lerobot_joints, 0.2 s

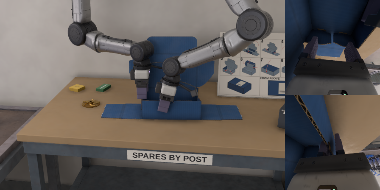R joints -15 45 -82 110 -3 -51 -28, -48 -164 52, -10 22 -97, -92 -39 1, 17. L joints 3 9 -101 99 1 -89 32, -10 -57 86, 0 -1 -100, -93 -37 0, 78. Torso joints 610. Base. Camera -1282 -699 622, 83 42 -36, 45 -89 -1
{"right_j1.pos": -14.8, "right_j2.pos": 45.5, "right_j3.pos": -82.3, "right_j4.pos": 110.0, "right_j5.pos": -2.6, "right_j6.pos": -51.2, "right_j7.pos": -28.0, "right_grip.pos": 18, "left_j1.pos": 2.5, "left_j2.pos": 9.2, "left_j3.pos": -100.9, "left_j4.pos": 99.0, "left_j5.pos": 0.7, "left_j6.pos": -89.2, "left_j7.pos": 32.4, "left_grip.pos": 83, "t1.pos": 610.1, "forward.pos": 0.0, "left.pos": 0.0, "turn_left.pos": 0.0}

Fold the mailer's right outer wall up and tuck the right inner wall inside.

{"right_j1.pos": -15.0, "right_j2.pos": 45.5, "right_j3.pos": -82.1, "right_j4.pos": 110.0, "right_j5.pos": -3.4, "right_j6.pos": -51.2, "right_j7.pos": -27.7, "right_grip.pos": 22, "left_j1.pos": 2.7, "left_j2.pos": 9.5, "left_j3.pos": -100.7, "left_j4.pos": 98.0, "left_j5.pos": 0.8, "left_j6.pos": -88.2, "left_j7.pos": 32.4, "left_grip.pos": 83, "t1.pos": 609.5, "forward.pos": 0.0, "left.pos": 0.0, "turn_left.pos": 0.0}
